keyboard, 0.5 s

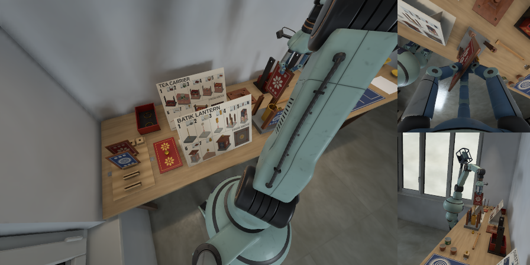R 381 357 554, -4 100 0, 93 3 36, 2, tips 0 -11 146, 6 5 145, -6 4 145. Base. Head -32 57. Camera 1550, 0 84 54, 100 0 0

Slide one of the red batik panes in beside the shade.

> d10 f22 w2 k1 x2
